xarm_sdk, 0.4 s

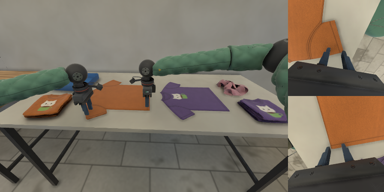R 713 -42 44, 0 -1 -100, 100 -6 0, 36. L 654 279 44, 0 0 -100, -100 6 0, 36. Base. Camera 152 -1 443, 85 -3 -53, -4 -100 0
right.set_servo_cartesian([712.8, -42.2, 43.9, -179.8, 0.3, 86.6])
right.set_gripper_position(278)
left.set_servo_cartesian([654.5, 279.4, 43.7, 179.9, -0.2, -93.6])
left.set_gripper_position(278)
base.move(0.0, 0.0, 0.0)

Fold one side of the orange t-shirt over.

right.set_servo_cartesian([712.9, -38.2, 41.5, -179.8, 0.3, 85.9])
left.set_servo_cartesian([653.5, 280.4, 41.0, 179.9, -0.2, -93.8])
